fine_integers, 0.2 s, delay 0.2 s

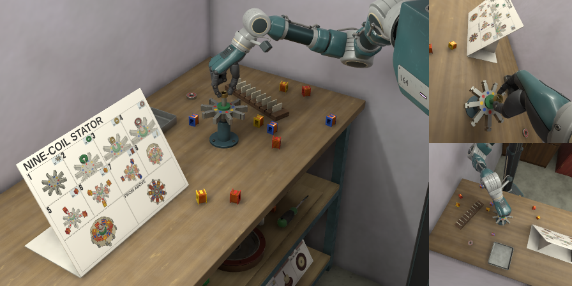R 392 -471 971, 1 -1 -100, 100 8 0, 9, tips 15 29 124, 16 62 125, 7 45 63, -10 43 56, -22 42 51. Base. Camera 895 1049 1858, -25 -80 -55, -95 30 -1
39202,-47070,97119,21167,23032,-98,914,1545,2939,12388,1581,6226,12492,656,4479,6251,-1011,4340,5577,-2186,4191,5076,0,0,0

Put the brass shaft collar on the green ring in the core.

39174,-47108,96021,21164,23033,-113,0,1640,3903,12195,1715,5224,12196,655,4482,6244,-1023,4368,5557,-2148,4190,5075,2,2,-4
